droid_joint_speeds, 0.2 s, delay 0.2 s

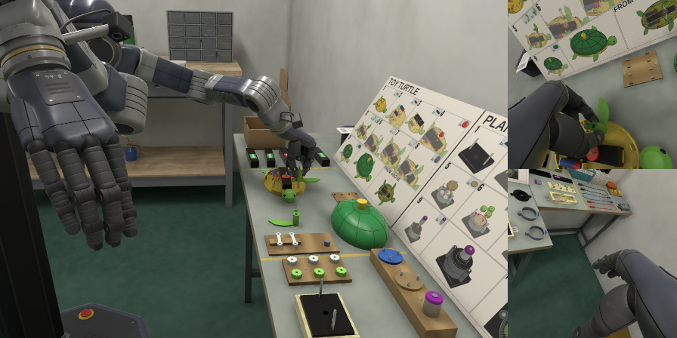R joints -31 81 55 105 -65 -97 -35, 494 -316 245, 0 0 -100, 89 -45 0, 96, tips 15 -12 123, 21 106 124, 4 106 125, -13 107 122, -28 104 102. L joints 45 69 -82 82 31 -90 82, 587 311 49, 0 0 -100, -66 -76 0, 1, tips 15 -36 124, 16 -59 126, 6 -45 64, -10 -42 57, -21 -41 52. Torso joints 495. Camera 755 -599 436, -28 88 -38, 95 32 3

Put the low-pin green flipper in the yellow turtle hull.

[0.00, 0.00, 0.00, 0.00, 0.00, 0.00, 0.00, 0.00, 0.000, 0.000, 0.000, 0.000, 0.000, 0.000, 0.000, 0.000, 0.000, 0.000, 0.000, 0.000, 0.000, 0.000, 0.000, 0.01, 0.00, 0.00, 0.00, 0.00, 0.01, 0.00, 1.00, 0.000, 0.000, 0.000, 0.000, 0.000, 0.000, 0.000, 0.000, 0.000, 0.000, 0.000, 0.000, 0.000, 0.000, 0.000, 0.000]
